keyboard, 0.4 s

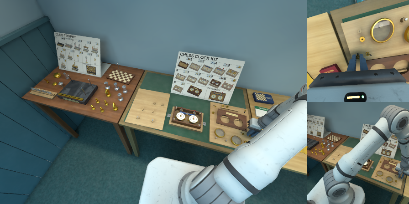R 576 736 328, 0 100 0, -91 0 41, 10. Base. Camera 764, 0 79 61, 100 0 0

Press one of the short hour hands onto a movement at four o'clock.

> a48 r55 w14 q8 x10
